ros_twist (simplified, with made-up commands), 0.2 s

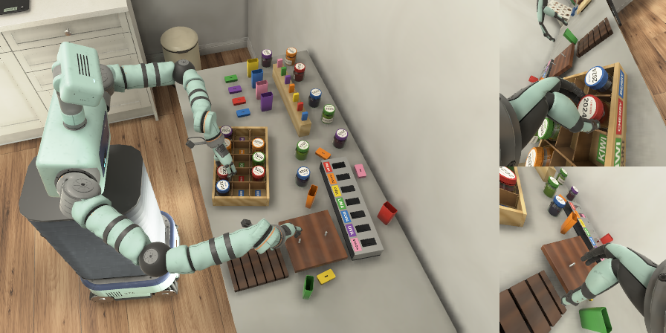R 674 -359 983, 0 0 -100, 87 50 0, 72, tips 12 -3 105, 18 81 105, 3 82 105. L 508 -48 926, 0 0 -100, -64 77 0, 40, tips 13 -10 105, 18 -64 105, 3 -61 106. Base. Camera 520 -878 2158, 5 56 -82, 100 -9 0

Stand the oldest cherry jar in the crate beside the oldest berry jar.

right_twist: {linear: {x: 0.000, y: 0.000, z: 0.000}, angular: {x: 0.00, y: 0.00, z: 0.00}}
right_gripper: {position: 0.072}
right_thumb: {thumb_x: 0.000, thumb_y: 0.000, thumb_z: 0.000}
right_index: {index_x: 0.000, index_y: 0.000, index_z: 0.000}
right_middle: {middle_x: 0.000, middle_y: 0.000, middle_z: 0.000}
left_twist: {linear: {x: 0.000, y: 0.000, z: 0.000}, angular: {x: 0.00, y: 0.00, z: 0.00}}
left_gripper: {position: 0.043}
left_thumb: {thumb_x: 0.002, thumb_y: 0.017, thumb_z: 0.000}
left_index: {index_x: -0.001, index_y: -0.013, index_z: -0.004}
left_middle: {middle_x: 0.000, middle_y: -0.020, middle_z: 0.001}
cmd_vel: {linear: {x: 0.000, y: 0.000}, angular: {z: 0.00}}
